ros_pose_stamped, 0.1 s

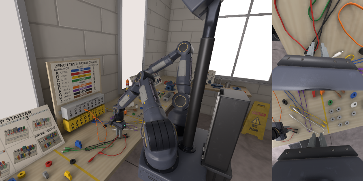R 404 -300 262, 17 -3 -98, -18 -98 0, 14. L 456 -54 29, 0 0 -100, 99 -17 0, 21. Base. Camera -71 631 679, 47 -82 -32, -86 -51 4
right_pose: {position: {x: 0.4042, y: -0.2996, z: 0.2615}, orientation: {x: 0.992, y: -0.088, z: 0.087, w: 0.006}}
right_gripper: {position: 0.0138}
left_pose: {position: {x: 0.4561, y: -0.0536, z: 0.0294}, orientation: {x: -0.765, y: -0.644, z: 0.000, w: 0.000}}
left_gripper: {position: 0.0205}
base: {forward: 0.0000, left: 0.0000, turn_left: 0.000}

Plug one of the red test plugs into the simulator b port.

right_pose: {position: {x: 0.4042, y: -0.2995, z: 0.2616}, orientation: {x: 0.992, y: -0.088, z: 0.087, w: 0.006}}
left_pose: {position: {x: 0.4567, y: -0.0520, z: 0.0574}, orientation: {x: -0.765, y: -0.644, z: 0.000, w: -0.001}}
base: {forward: 0.0002, left: -0.0001, turn_left: 0.000}
